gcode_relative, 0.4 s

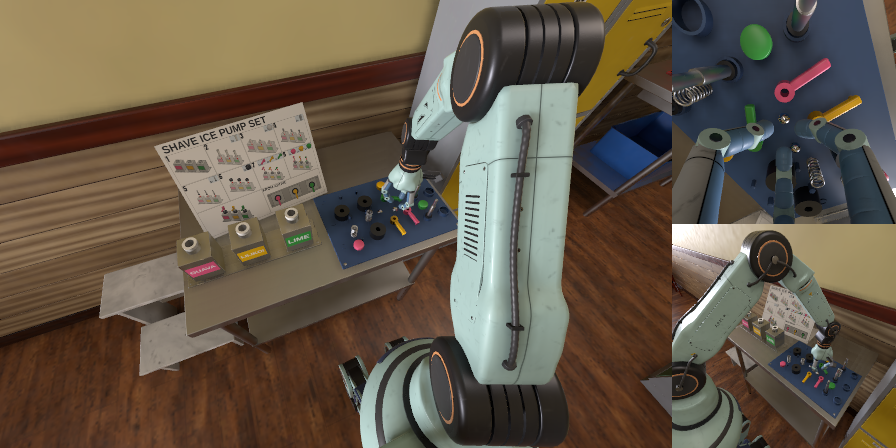R 445 -188 59, 0 0 -100, -51 86 -1, 26, tips 0 -21 146, 18 11 146, -18 11 147. Base. Head -21 57. Camera 38 185 703, 51 -20 -84, -36 -93 0

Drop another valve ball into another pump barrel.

G91 G1 X-0.3 Y-0.2 Z-33.6 A0.0 B0.0 C0.0 S26.3
